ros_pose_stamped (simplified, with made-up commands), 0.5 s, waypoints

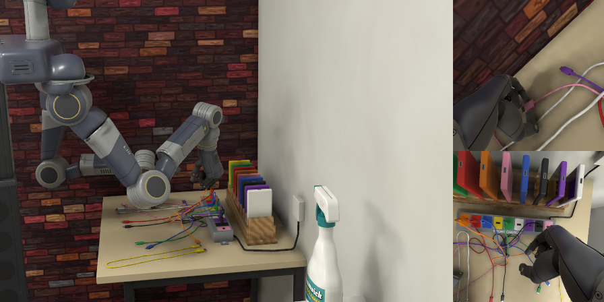R 464 -53 159, -43 54 -73, 60 -43 -67, 9, tips 15 29 124, 15 64 125, 6 43 75, -10 40 66, -21 39 60. L 391 225 -3, 3 8 -100, -33 -94 -9, 13, tips 17 -27 106, 18 -67 108, 6 -43 74, -10 -40 66, -21 -39 60. Base. Camera -71 -1752 739, 34 91 -26, 94 -35 -1
right_pose: {position: {x: 0.4644, y: -0.0531, z: 0.1594}, orientation: {x: -0.842, y: -0.393, z: 0.087, w: 0.358}}
right_gripper: {position: 0.0091}
right_thumb: {thumb_x: 0.0152, thumb_y: 0.0294, thumb_z: 0.1242}
right_index: {index_x: 0.0155, index_y: 0.0637, index_z: 0.1253}
right_middle: {middle_x: 0.0063, middle_y: 0.0434, middle_z: 0.0748}
right_ring: {ring_x: -0.0098, ring_y: 0.0402, ring_z: 0.0657}
right_little: {little_x: -0.0209, little_y: 0.0386, little_z: 0.0595}
left_pose: {position: {x: 0.3909, y: 0.2249, z: -0.0031}, orientation: {x: -0.985, y: 0.167, z: -0.007, w: 0.043}}
left_gripper: {position: 0.0129}
left_thumb: {thumb_x: 0.0173, thumb_y: -0.0272, thumb_z: 0.1060}
left_index: {index_x: 0.0176, index_y: -0.0669, index_z: 0.1078}
left_middle: {middle_x: 0.0062, middle_y: -0.0434, middle_z: 0.0742}
left_ring: {ring_x: -0.0099, ring_y: -0.0400, ring_z: 0.0663}
left_little: {little_x: -0.0211, little_y: -0.0387, little_z: 0.0597}
base: {forward: 0.0000, left: 0.0000, turn_left: 0.000}

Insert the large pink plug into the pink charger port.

right_pose: {position: {x: 0.4647, y: -0.0528, z: 0.1594}, orientation: {x: -0.842, y: -0.393, z: 0.087, w: 0.358}}
right_gripper: {position: 0.0165}
right_thumb: {thumb_x: 0.0152, thumb_y: 0.0244, thumb_z: 0.1242}
right_index: {index_x: 0.0155, index_y: 0.0687, index_z: 0.1253}
right_middle: {middle_x: 0.0055, middle_y: 0.0435, middle_z: 0.0741}
right_ring: {ring_x: -0.0098, ring_y: 0.0402, ring_z: 0.0654}
right_little: {little_x: -0.0215, little_y: 0.0385, little_z: 0.0595}
left_pose: {position: {x: 0.3907, y: 0.2249, z: -0.0041}, orientation: {x: -0.985, y: 0.167, z: -0.007, w: 0.043}}
left_gripper: {position: 0.0045}
left_thumb: {thumb_x: 0.0172, thumb_y: -0.0323, thumb_z: 0.1060}
left_index: {index_x: 0.0176, index_y: -0.0591, index_z: 0.1080}
left_middle: {middle_x: 0.0062, middle_y: -0.0434, middle_z: 0.0743}
left_ring: {ring_x: -0.0100, ring_y: -0.0400, ring_z: 0.0663}
left_little: {little_x: -0.0208, little_y: -0.0386, little_z: 0.0598}
base: {forward: -0.0002, left: -0.0001, turn_left: 0.000}
